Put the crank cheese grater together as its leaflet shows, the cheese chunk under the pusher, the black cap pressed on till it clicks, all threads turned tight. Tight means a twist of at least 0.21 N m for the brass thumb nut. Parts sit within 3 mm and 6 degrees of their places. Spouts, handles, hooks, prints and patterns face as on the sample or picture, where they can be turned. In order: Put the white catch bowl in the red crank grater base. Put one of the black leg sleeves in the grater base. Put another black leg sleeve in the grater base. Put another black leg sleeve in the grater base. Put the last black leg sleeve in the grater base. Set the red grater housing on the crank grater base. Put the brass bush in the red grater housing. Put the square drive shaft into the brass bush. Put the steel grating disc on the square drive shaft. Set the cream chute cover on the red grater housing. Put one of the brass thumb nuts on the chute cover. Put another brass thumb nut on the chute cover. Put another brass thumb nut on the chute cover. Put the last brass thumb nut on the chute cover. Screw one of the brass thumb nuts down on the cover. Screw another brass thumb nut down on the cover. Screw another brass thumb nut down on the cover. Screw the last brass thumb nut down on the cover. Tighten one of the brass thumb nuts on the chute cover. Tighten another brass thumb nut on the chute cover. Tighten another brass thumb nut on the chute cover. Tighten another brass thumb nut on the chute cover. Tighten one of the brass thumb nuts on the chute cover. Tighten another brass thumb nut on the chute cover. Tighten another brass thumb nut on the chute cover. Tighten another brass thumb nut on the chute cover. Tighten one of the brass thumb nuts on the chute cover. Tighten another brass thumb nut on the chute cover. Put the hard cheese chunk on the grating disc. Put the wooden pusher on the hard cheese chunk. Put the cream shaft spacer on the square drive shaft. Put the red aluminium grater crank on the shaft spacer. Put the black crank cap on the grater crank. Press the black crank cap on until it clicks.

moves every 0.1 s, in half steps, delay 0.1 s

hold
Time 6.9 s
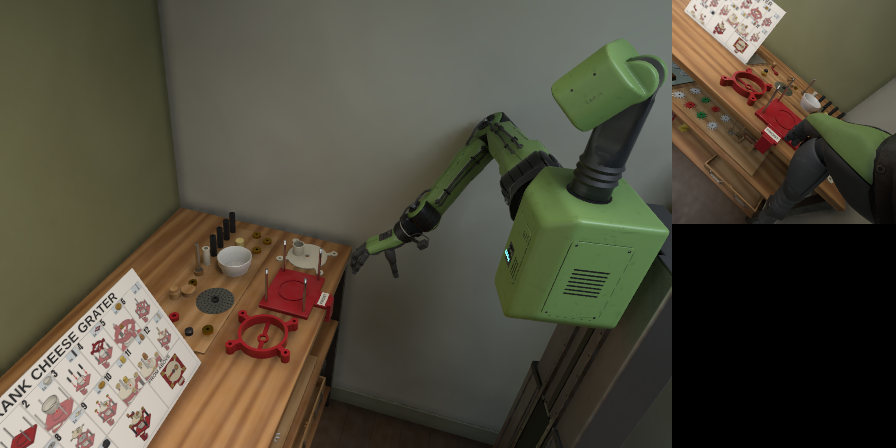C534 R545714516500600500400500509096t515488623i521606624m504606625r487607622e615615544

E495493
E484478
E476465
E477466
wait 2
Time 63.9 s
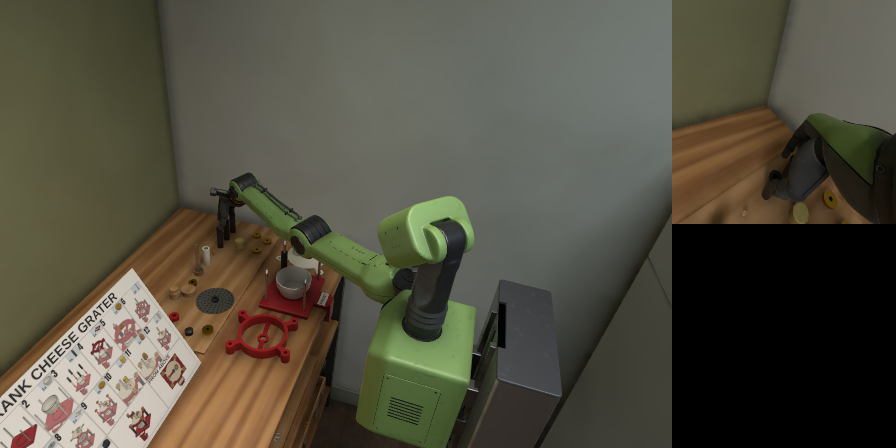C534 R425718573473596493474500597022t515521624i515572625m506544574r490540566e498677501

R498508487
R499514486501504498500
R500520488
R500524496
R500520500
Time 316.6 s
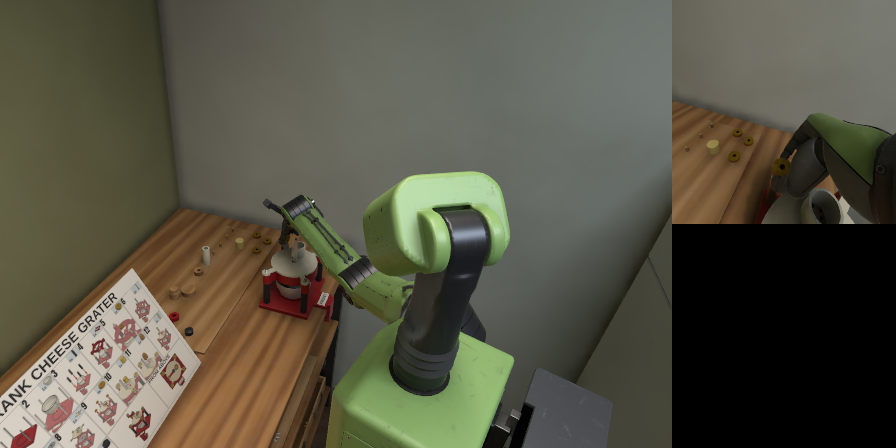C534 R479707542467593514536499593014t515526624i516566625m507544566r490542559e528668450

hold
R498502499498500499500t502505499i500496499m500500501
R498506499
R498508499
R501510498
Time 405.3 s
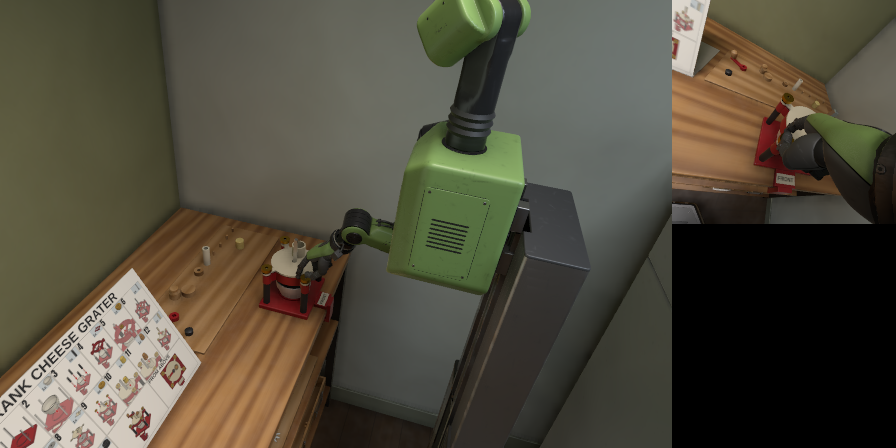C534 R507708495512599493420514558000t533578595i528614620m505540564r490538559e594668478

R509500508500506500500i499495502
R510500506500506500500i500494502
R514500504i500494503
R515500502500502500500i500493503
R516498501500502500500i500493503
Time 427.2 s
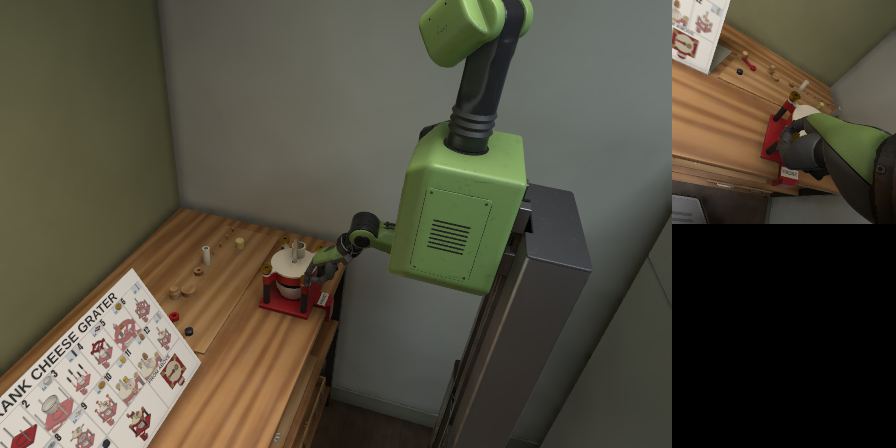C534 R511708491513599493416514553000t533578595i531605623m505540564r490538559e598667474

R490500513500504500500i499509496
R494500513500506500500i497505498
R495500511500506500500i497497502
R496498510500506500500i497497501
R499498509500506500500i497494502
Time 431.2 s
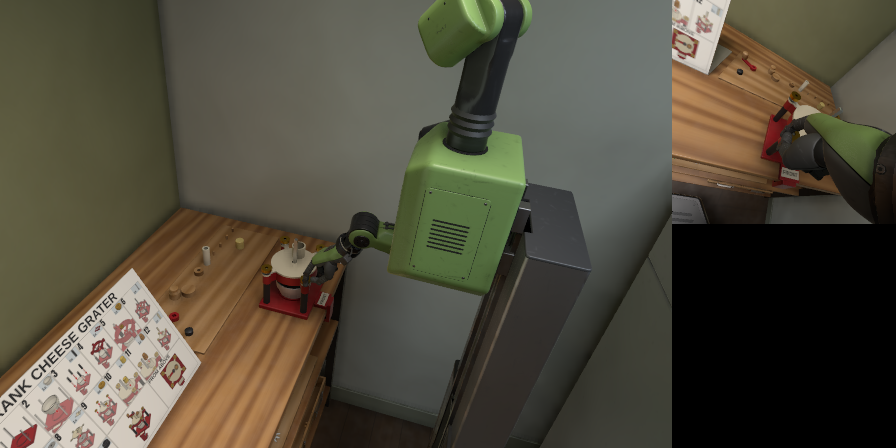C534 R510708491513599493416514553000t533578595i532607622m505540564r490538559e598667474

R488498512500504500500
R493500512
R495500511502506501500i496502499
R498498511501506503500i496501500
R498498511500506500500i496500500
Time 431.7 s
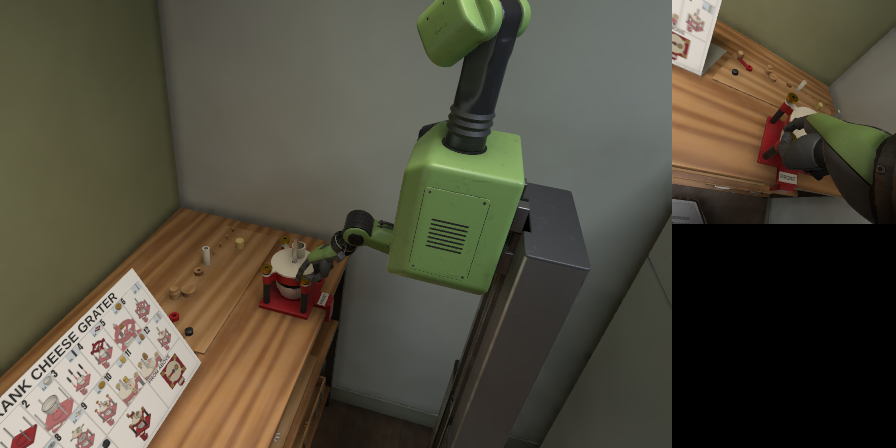C534 R508708493513599493418514555000t533578595i531618618m505540564r490538559e595668476

R501500510500506500500i498498501
R501500510500506500500i499495502
R506500509500504500500i501493503
R507500507500504500500i501495502
Ri501494502
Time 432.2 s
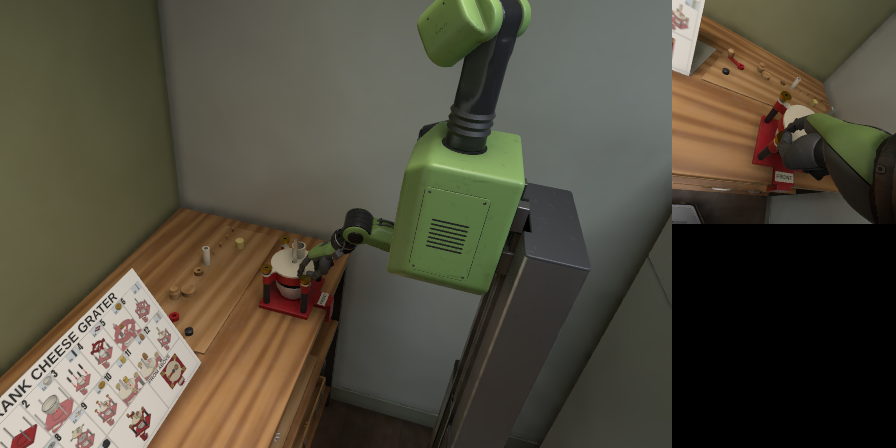C534 R508708496512599493421514559000t533578595i529616619m505540564r490538559e596667479

hold
R504500500i499493503
Ri498493503
hold
Ri497491503
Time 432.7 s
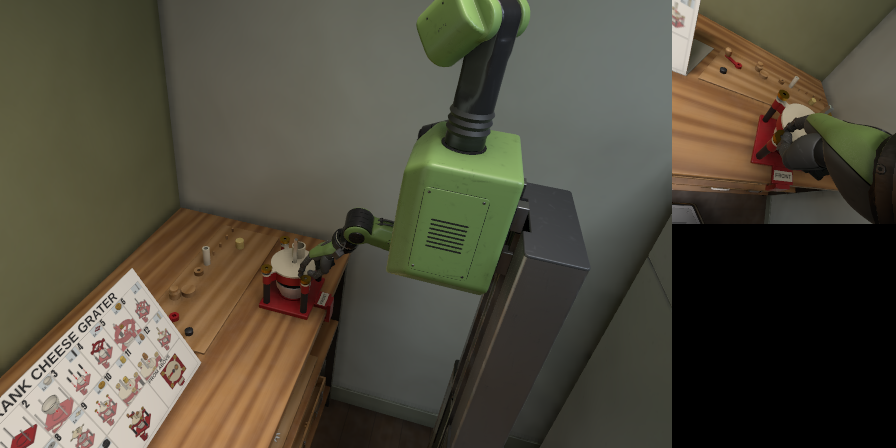C534 R508708496512599493421514560000t533578595i530615619m505540564r490538559e596667479

Ri498490504
Ri498490504
Ri499490504
Ri498489504
Ri499488504
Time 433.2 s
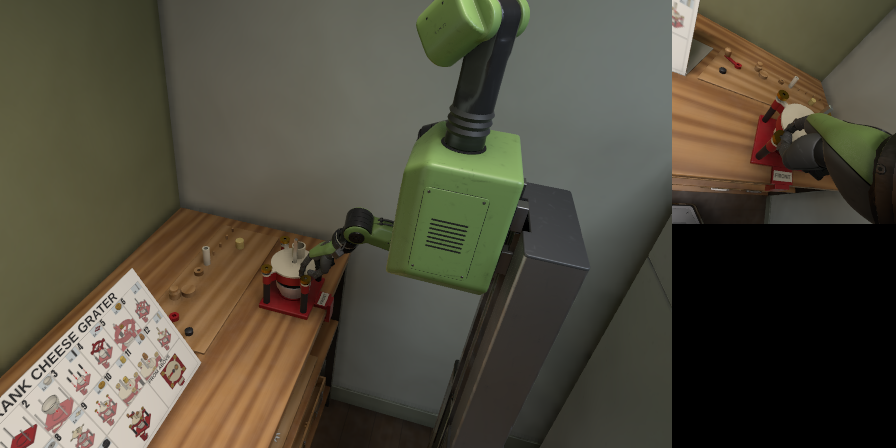C534 R508708496511599493421514560000t533578595i529613620m505540564r490538559e596667479

Ri499488504
Ri499488504
Ri500487504
hold
hold
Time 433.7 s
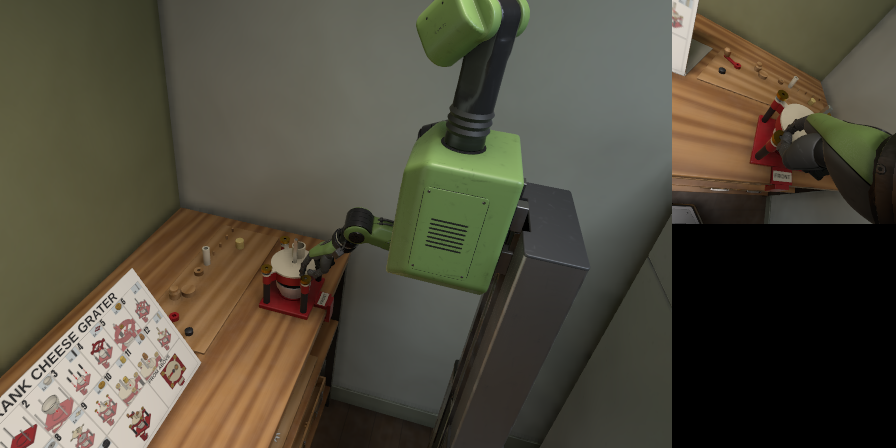C534 R508708497511599493421514560000t533578595i528611621m505540564r490538559e596667480

R508500495i500487504
R511500497500502500500
R514500497i500487504
R517502496
R516502493i501488503
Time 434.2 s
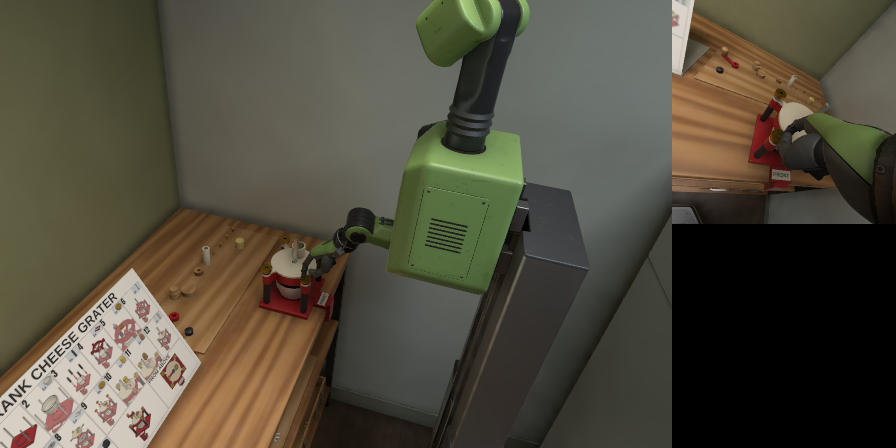C534 R510708497511599492422513562000t533578595i527609622m505540564r490538559e598665481

R515500491
R513500490i503491502
R512500488
R508500486500496500500i503500500
R506500487500494500500i501505499
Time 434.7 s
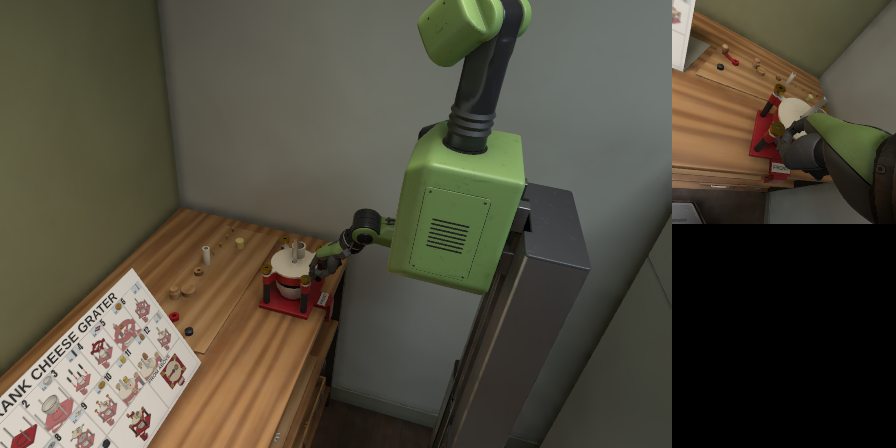C534 R513708496511599492422514561000t533578595i528599624m505540564r490538559e601664481

R505500489500494500500i500503499
R504500490500494500500i500503499
R501500491i501504499
R500500493i501505499
Ri501506498
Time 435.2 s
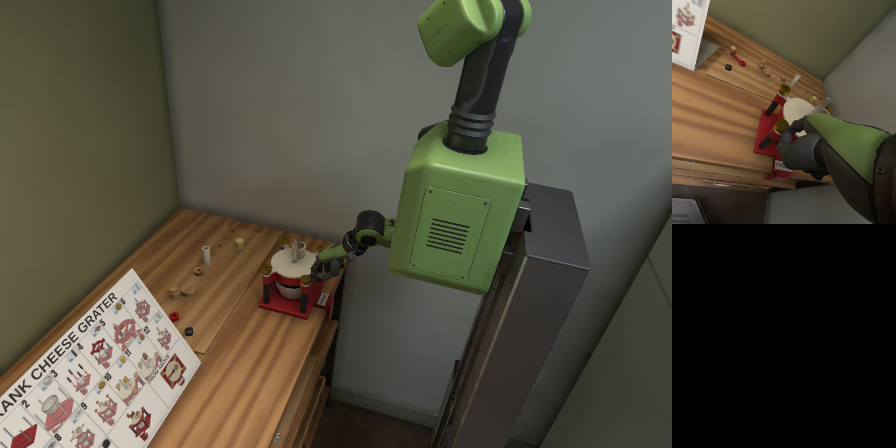C534 R515708494512599493420514558000t533578595i528603623m505540564r490538559e603663479

Ri501507498
Ri502508497
Ri502509497
Ri502510497
Ri502510496
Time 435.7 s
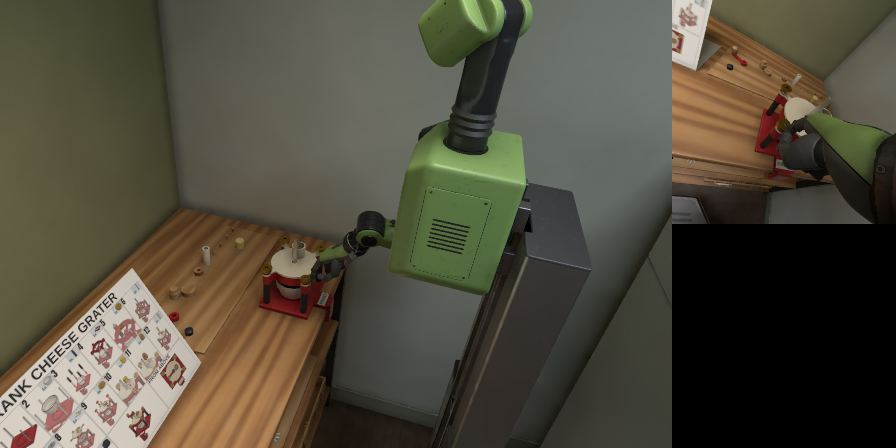C534 R515708493512599493420514558000t533578595i528606623m505540564r490538559e603663479

R494500501500500500500i502510496
R502492501i502511495
R513482501500504500500
R513470506500510500500i501511495
R504464509498516499500
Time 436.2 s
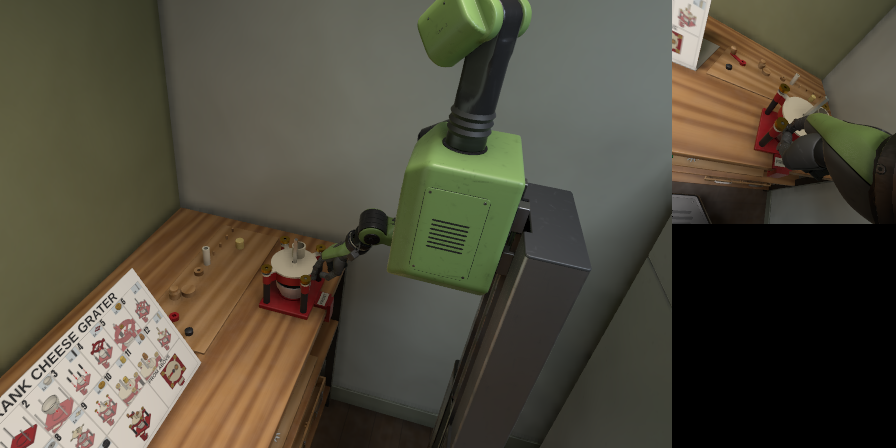C534 R517705494512599492422514561000t533578595i530616619m505540564r490538559e605661481

R494472517497524498500i499497502
R489490529498530496500i499493503
R487502537498534496500i499493503
R488504539498534496500
R488500539499534497500
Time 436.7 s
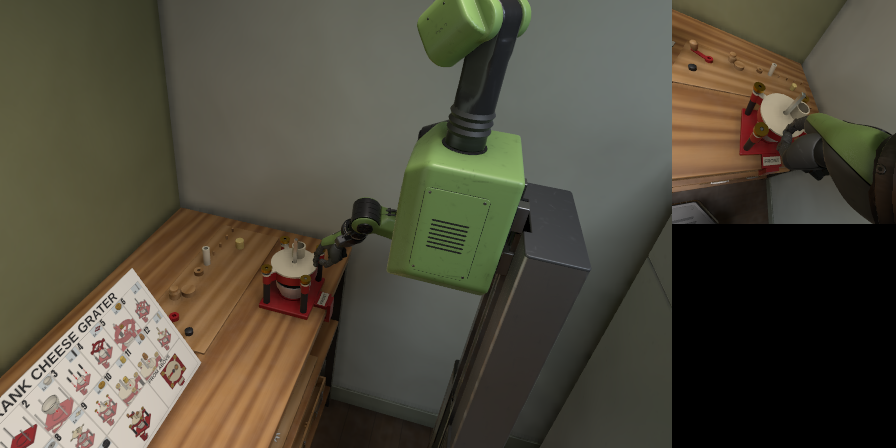C534 R515702501512598486441518579000t533578595i529611621m505540564r490538559e597664488

R488498539499536497500
R489496540501536498500i500499500
R490494539501534498500
R490492539503534499500
R490490539503534499500
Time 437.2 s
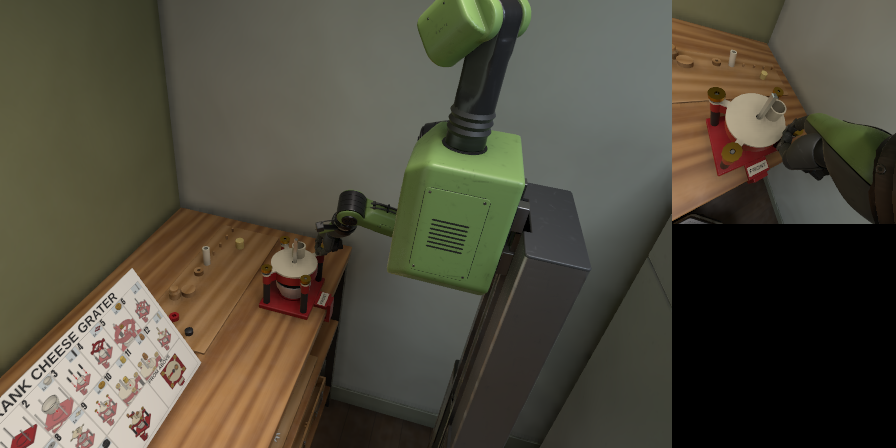C534 R512701511508598483470518594000t533578595i529610621m505540564r490538559e588665494

R490490539504534500500
R492488540504536500500
R492486540504536500500
R493484538506534501500
R496496533505526503500
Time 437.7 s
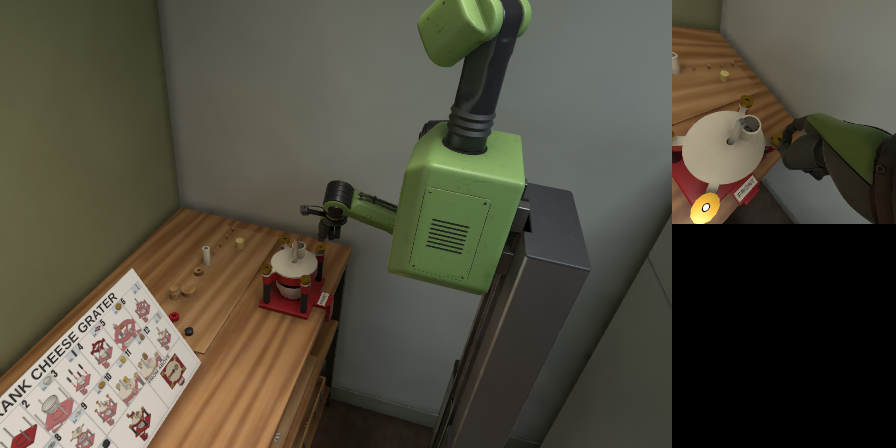C534 R509697521502599485502515599000t533578595i529610621m505540564r490538559e580665501

R502514527503514502500
R506526518502502501500
R506528509500494500500
R505520503500492500500
R503510499
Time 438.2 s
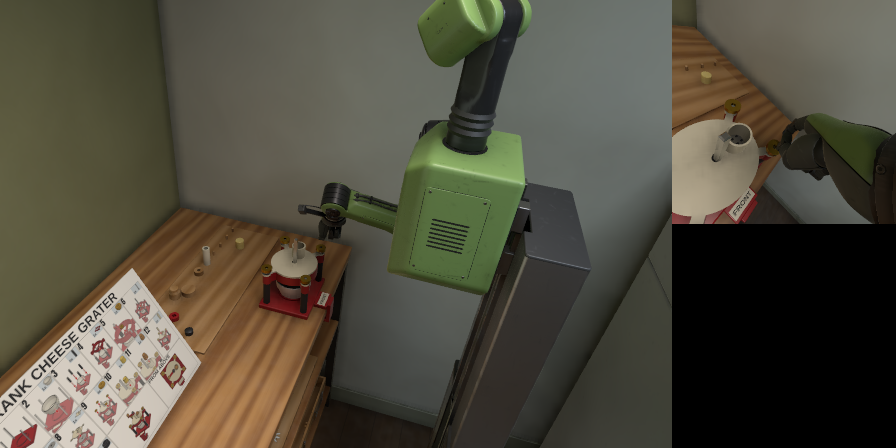C534 R510702525501599487505513599000t533578595i529610621m505540564r490538559e581664502

hold
hold
hold
R502510501500496500500
R504518500500492500500
R504520500500490500500
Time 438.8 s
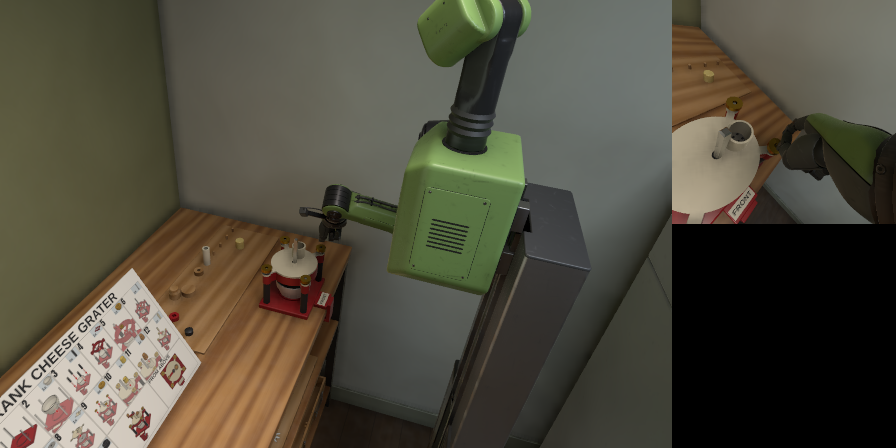C534 R510705525501599487502513599000t533578595i529610621m505540564r490538559e584663501

R506518499500490500500
R509512494500492500500
R511508490499492502500
R515504483500488500500
R517502480500486500500
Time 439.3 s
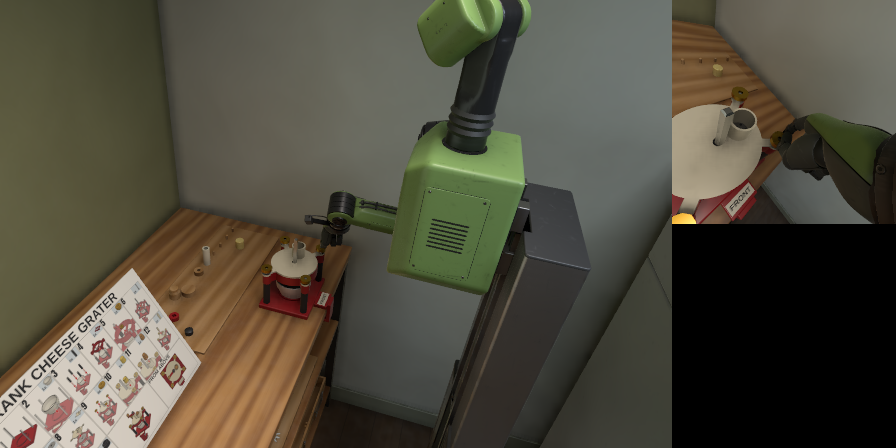C534 R512708524502599487494513599000t533578595i529610621m505540564r490538559e589662500

R516502482500488500500
R511500486500490500500i500498501
R508500486500492500500
R505500484500490500500
R502498485500488500500i501496502
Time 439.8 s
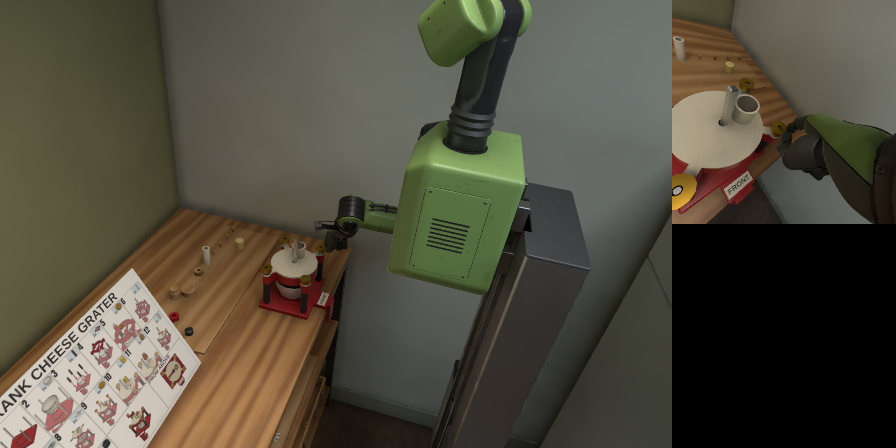C534 R516709520503599487484514598000t533578595i528614619m505540564r490538559e594660500

R501498487500488500500i502495502
R498500487499488502500i503494503
R493500489499488502500i503494503
R490500489500488500500
R486500492500490500500i504497501
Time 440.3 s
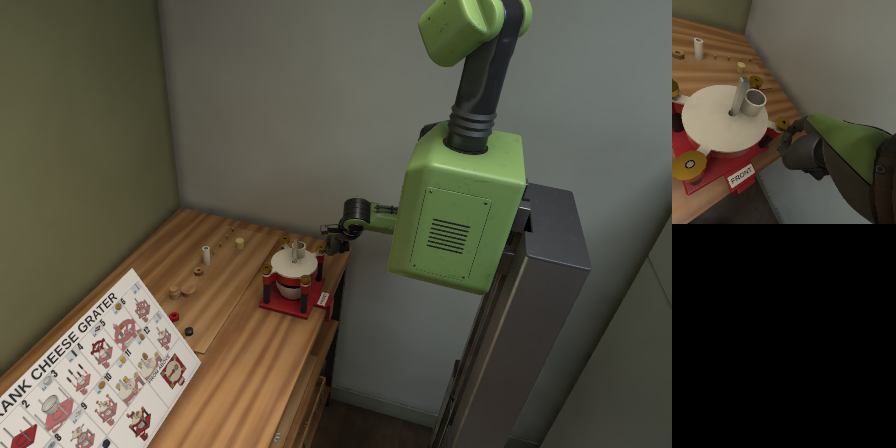C534 R517708518504599487475514596000t533578595i527608623m505540564r490538559e596660499

R485500493500490500500i504500499
R486500496i503501499
R487500499500496500500i501502499
R487500502
R485500505i500503499
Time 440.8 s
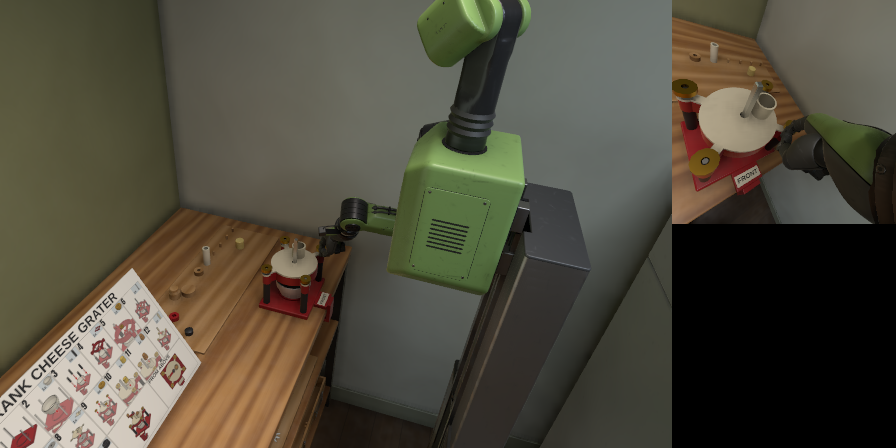C534 R514708517506599487469514594000t533578595i530604623m505540564r490538559e593662497

R484500507
R485500509500502500500i500504498
R489498510500504500500i499505498
R491498511500506500500i499507498
R494500513500508500500i499509497
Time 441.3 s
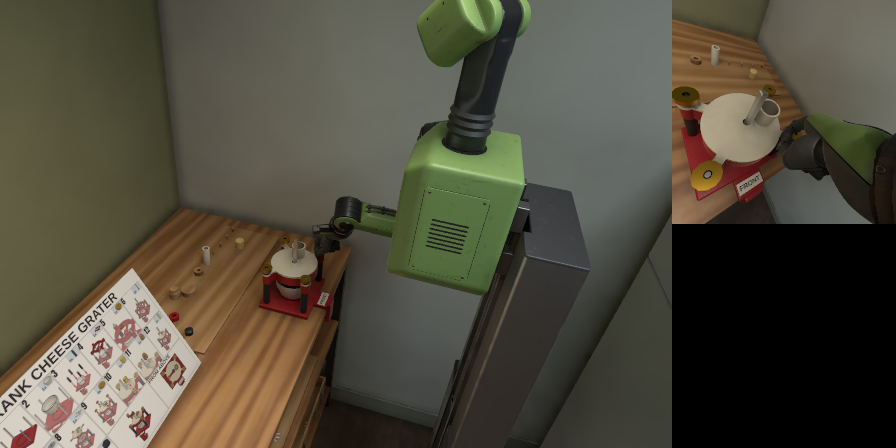C534 R510708518505599487470514594000t533578595i530604623m505540564r490538559e589663497

R496500514500510500500i498508497
R498500515500510500500i497508497
R501500514502510501500i497507497
R505500515500512500500i496505498
R509500512500512500500
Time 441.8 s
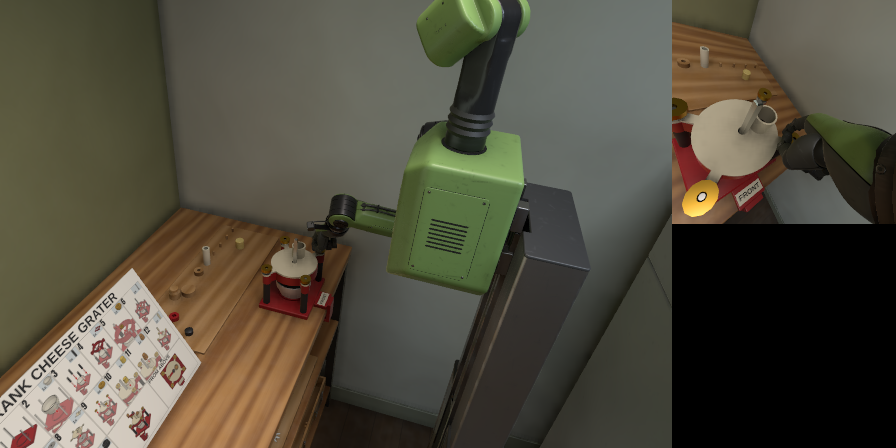C534 R509708521504599487477514596000t533578595i530614620m505540564r490538559e587663499

R508500510500512500500i497502499
R507500507500510500500i499500500
R509498505500510500500
R511498502500508500500i500498501
R512500500500506500500i501494503
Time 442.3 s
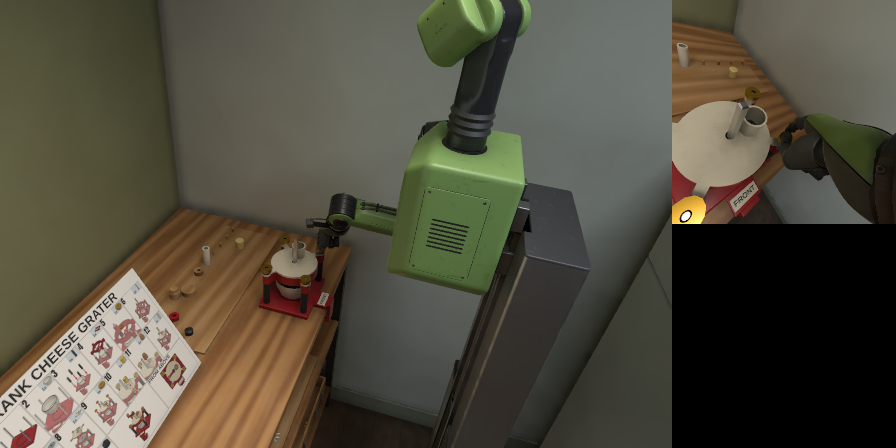C534 R511708523502599487487514598000t533578595i527616619m505540564r490538559e588663500

R513500498500504500500
R512500496i501496502
R512500491i500495502
R513500490500498500500
R512498488500494500500i501494502
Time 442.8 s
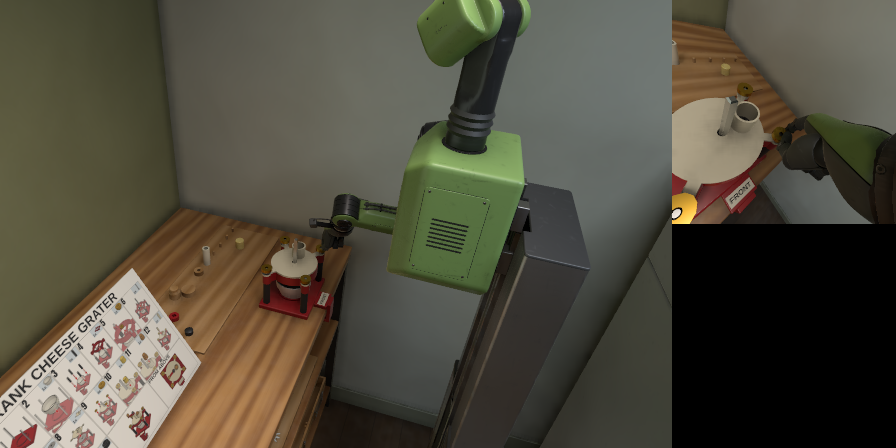C534 R513709523502599487489514598000t533578595i528614620m505540564r490538559e590662500

R510498487500492500500i501494502
R506500487500492500500
R504500486500490500500i501494502
R502498485500488500500i502495502
R499498486500486500500
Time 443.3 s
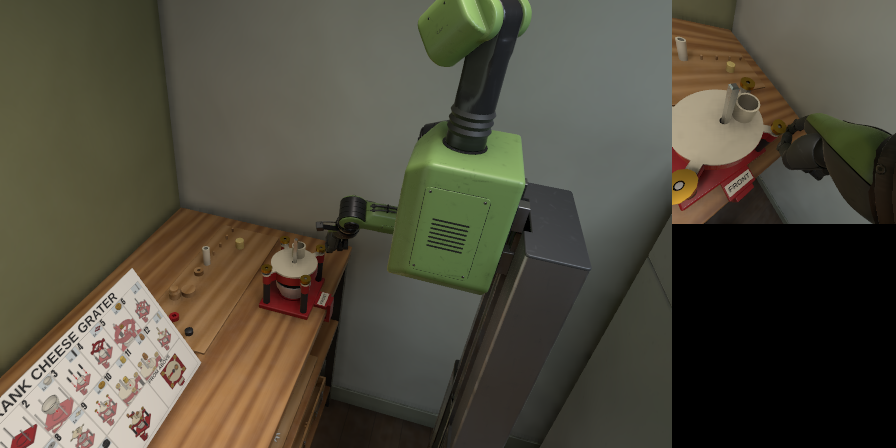C534 R517708520503599487483514598000t533578595i527609622m505540564r490538559e595660499

R498500487500486500500
R495500490500488500500
R490500489500488500500i503500500
R486500492499490502500
R485500493499490502500
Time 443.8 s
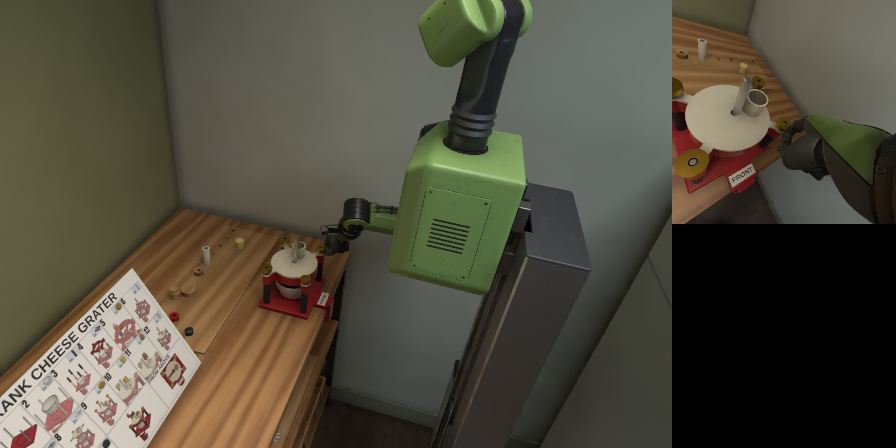C534 R517708518505599487474514595000t533578595i527605623m505540564r490538559e596660499

R484500495500492500500
R484500499
R486500503500498500500i501503499
R488500504
R487500506i500507497
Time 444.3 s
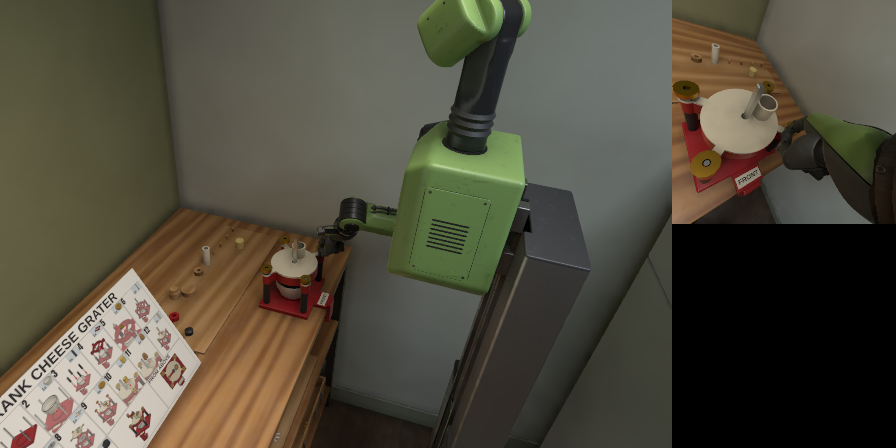C534 R513708517505599487469514594000t533578595i530604624m505540564r490538559e593662497

R485500509500502500500i500509496
R486500510500504500500i500510496
R490500513500506500500
R493500515500508500500i499508497
R495500516500510500500i498506498
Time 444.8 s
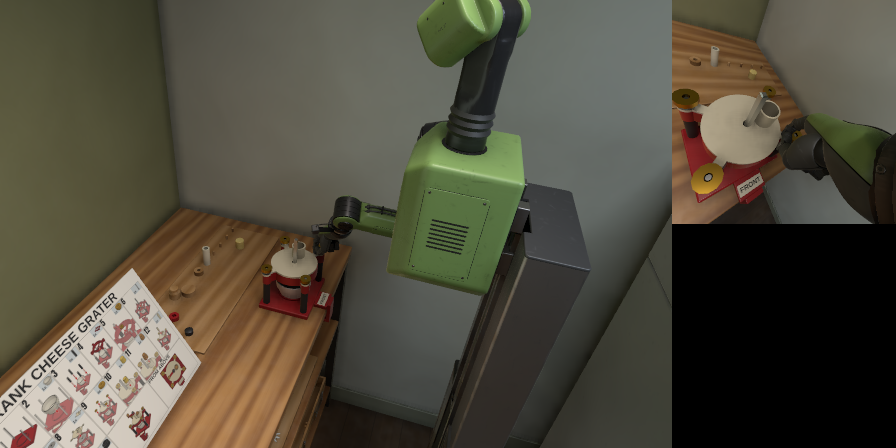C534 R510708519505599487471514595000t533578595i531609621m505540564r490538559e589663498

R498500515500510500500i497506498
R501500514500512500500
R504500512500512500500
R505500510500512500500i498500500
R506500509500510500500
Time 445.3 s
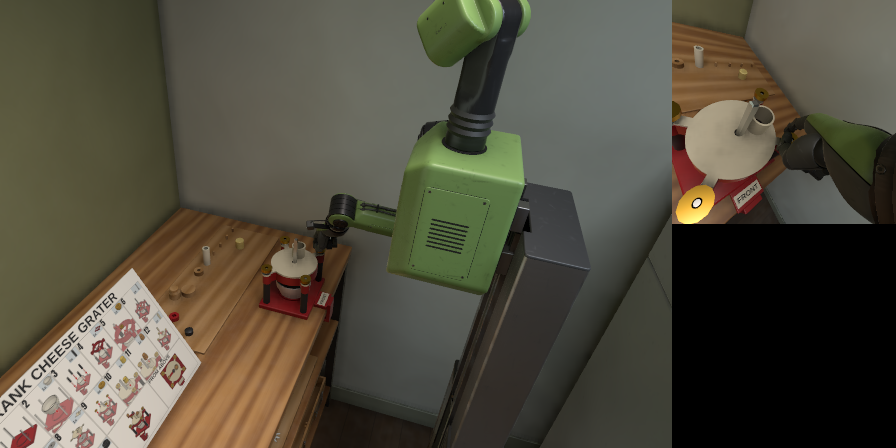C534 R509708522503599486479514597000t533578595i529616619m505540564r490538559e587663499

R507498507500510500500i498498501
R511498505500510500500
R511500502500508500500i500496501
R509500501500506500500i500496502
R507500500i500496502
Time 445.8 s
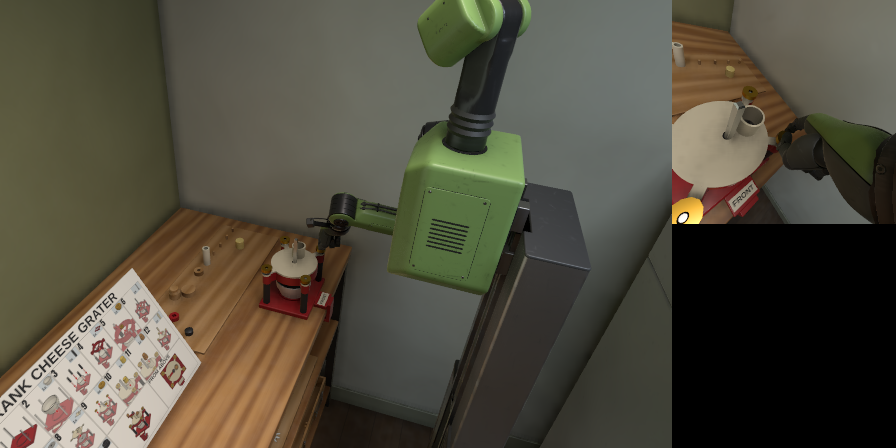C534 R511709523502599486488514598000t533578595i528614619m505540564r490538559e588663500

Ri500496502
Ri500494502
Ri500493503
Ri500493503
R505498496i500493503
R510498492500500500500i500493502
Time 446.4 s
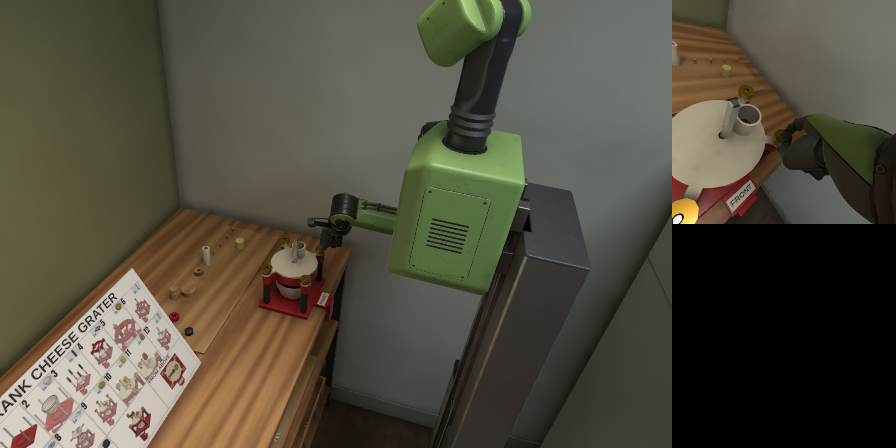C534 R512708524502599487489513598000t533578595i528612621m505540564r490538559e589662500

R511500490
R512500488500498500500i501493502
R510498487500494500500
R509498485500492500500
R507500485500490500500i501494502
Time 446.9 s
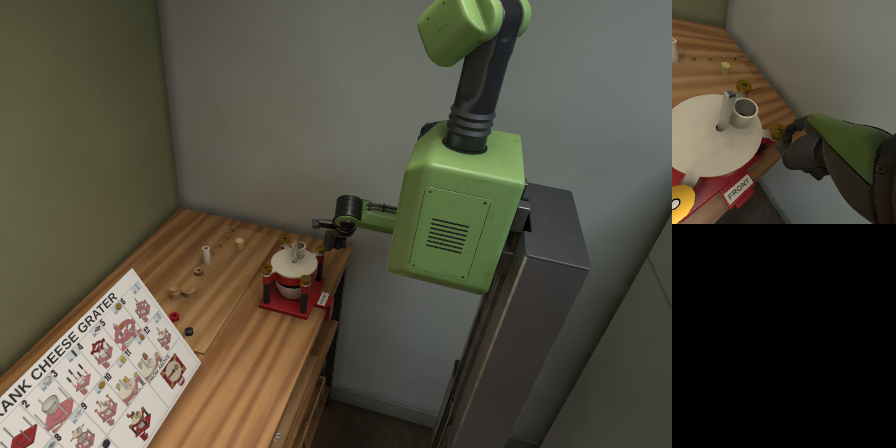C534 R515708522503599487488514598000t533578595i528610621m505540564r490538559e592661500

R505500484500488500500
R502498485500488500500
R498498487500488500500i502498501
R497500489500488500500
R496500491499488502500
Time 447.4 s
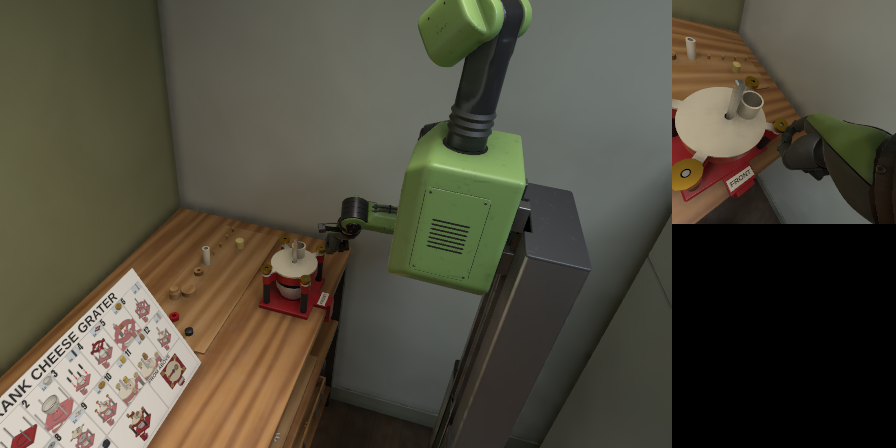C534 R517708519504599487478514597000t533578595i528604623m505540564r490538559e595660499

R494500491499488502500
R491500492500490500500i502504498
R490500494500492500500i501505498
R488500497500494500500i499504499
R487500499500496500500i499504499
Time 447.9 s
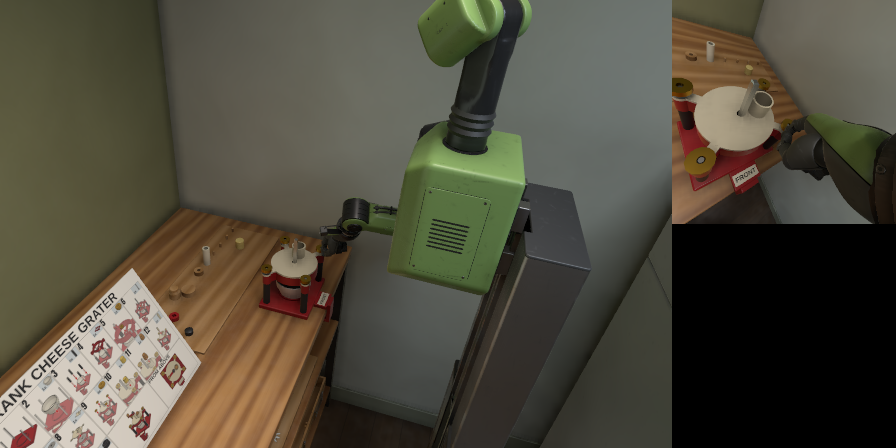C534 R515708517505599487470514594000t533578595i529605623m505540564r490538559e595661498

R486500503i500506498
R485500505i501505498
R483500508i502507498
R484500511500502500500
R485500512500504500500i502509497
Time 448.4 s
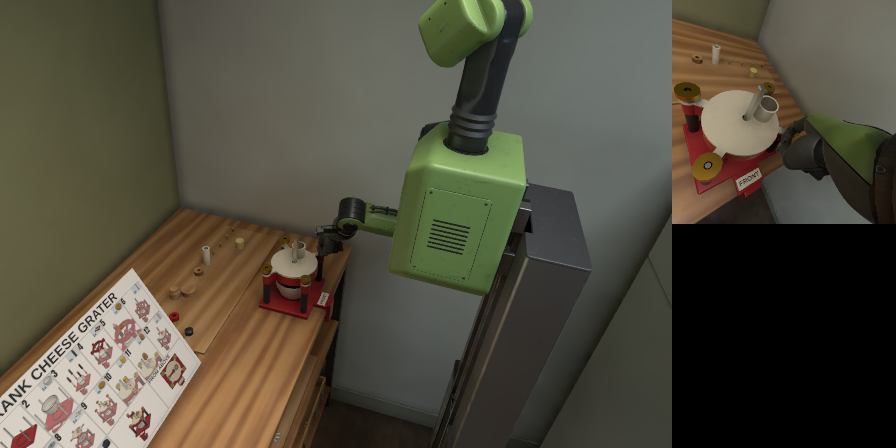C534 R512708517505599487469514594000t533578595i527602624m505540564r490538559e592662497

R489500514500506500500i501509497
R493500515500508500500i500508497
R498500515500510500500i499508496
R498500515500510500500i499509496
R501500514500510500500i498507496
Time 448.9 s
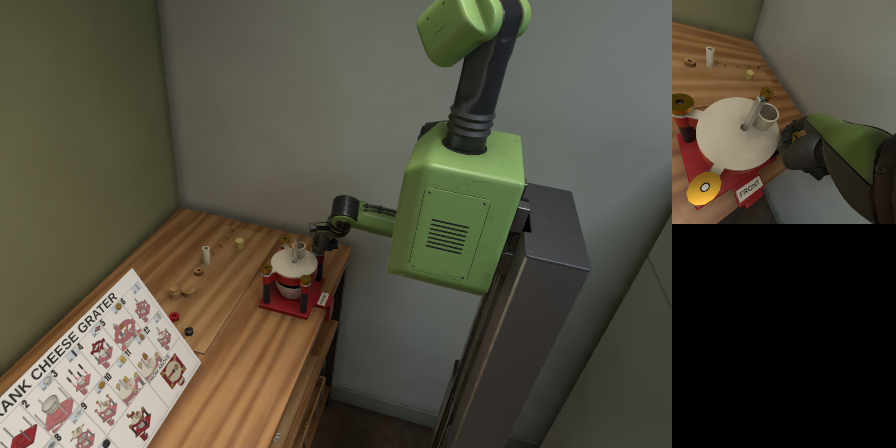C534 R509708520504599487473514595000t533578595i531610622m505540564r490538559e588663498

R503500514500512500500i497504498
R505500510500512500500i499496502
R506500509501512498500i500494503
R507500507501510498500i500493503
R509500505500508500500
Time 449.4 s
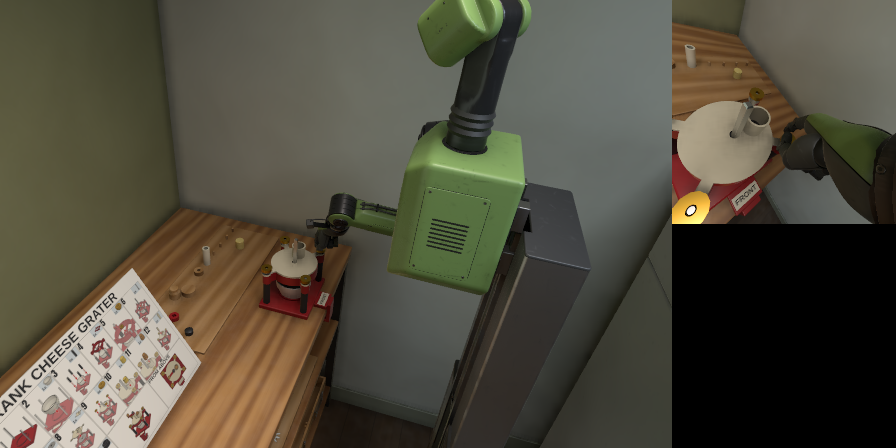C534 R510708523503599487484514598000t533578595i530614619m505540564r490538559e587663500

R511500502500508500500i498495502
R513500498500506500500i498495502
R515500495500504500500i498495502
R516498493i498494503
R515498491
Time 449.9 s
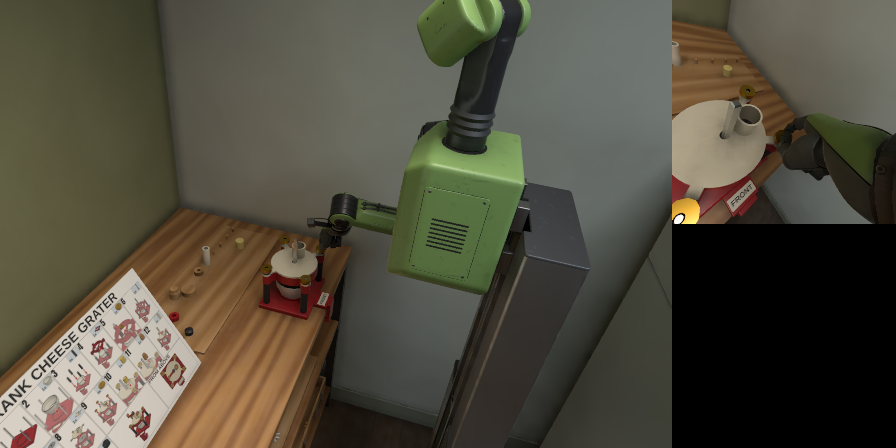C534 R512709523502599487489514598000t533578595i530613620m505540564r490538559e588662500

R514500490500498500500i498492503
R512500488500494500500i499493502
R508500486500492500500i500494502
R507498485500492500500i501495502
R505498484500490500500
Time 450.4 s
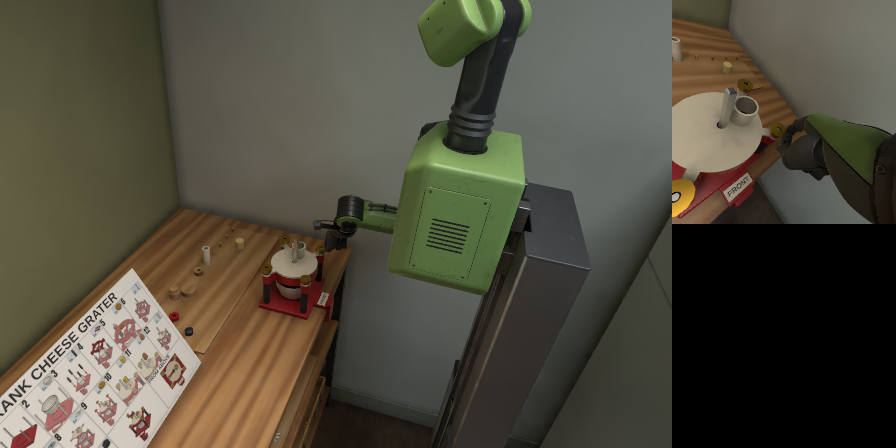C534 R516709521503599487486514598000t533578595i527609622m505540564r490538559e593661500

R502498485500488500500
R501500487500488500500i502498500
R500502488500488500500
R496500491500488500500
R494500491500490500500i501502499
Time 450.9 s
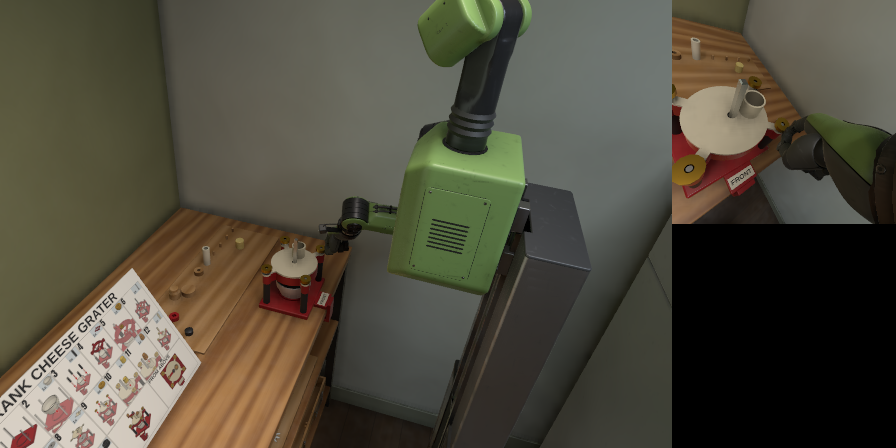C534 R517708518505599487476514596000t533578595i528604623m505540564r490538559e596660499

R491500492500490500500i500506498
R490500494500492500500
R488500497499494502500i500504499
R486500501i501504499
R485500502500498500500i502505498
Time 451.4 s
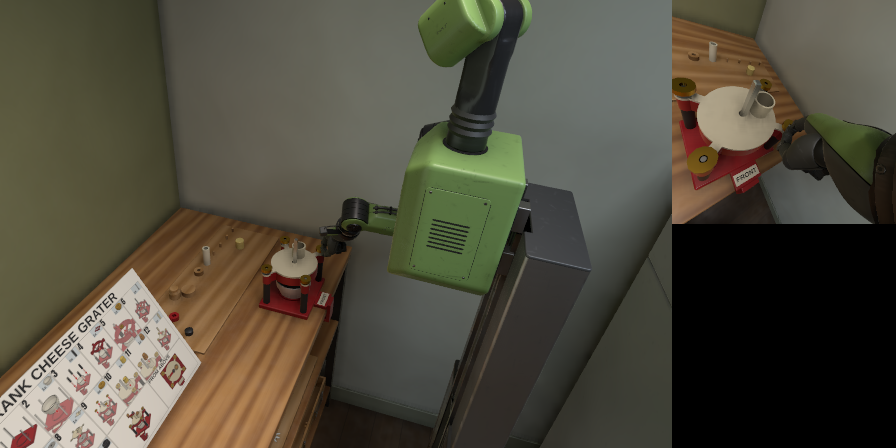C534 R515708517505599487469514594000t533578595i527605623m505540564r490538559e594661498

R485500505i503507498
R483500508
R484500511500502500500
R487502513500504500500
R491502515500506500500
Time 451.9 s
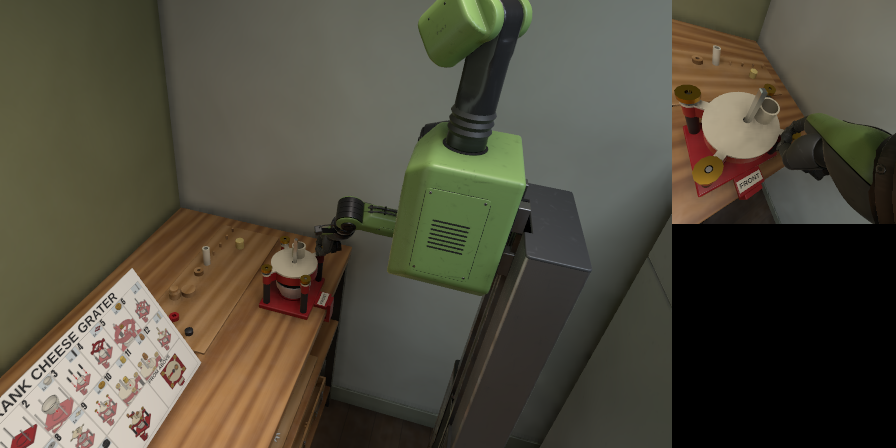C534 R511708518505599487469514594000t533578595i530606623m505540564r490538559e590663497

R493500515500508500500i499508496
R496500514500510500500i499508496
R498500515500510500500i498508496
R501500514500512500500
R503500514500512500500i497504498
